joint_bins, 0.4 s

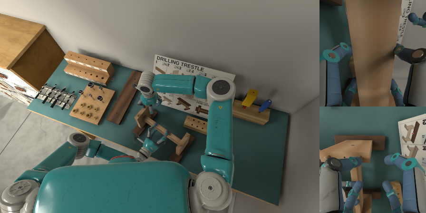R joints 85 36 -83 93 -89 76 -22, 452 -80 179, 1 5 -100, 10 -99 -5, 54, tips 0 -33 122, 35 0 123, 0 35 123, -35 0 123. L joints 49 6 -107 91 -52 -74 -25, 343 -127 89, 79 -62 -2, 45 54 71, 78, tips 0 48 122, 44 0 123, 0 -43 122, -49 0 122. Torso joints 572. Base. Camera 28 -166 1025, 44 4 -90, -4 -100 -7

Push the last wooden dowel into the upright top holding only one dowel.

136 134 134 135 136 136 130 141 128 128 128 128 128 128 128 128 128 128 128 128 127 127 127 127 127 127 128 159 128 164 141 177 132 158 122 80 159 83 131 149 128 128 128 128
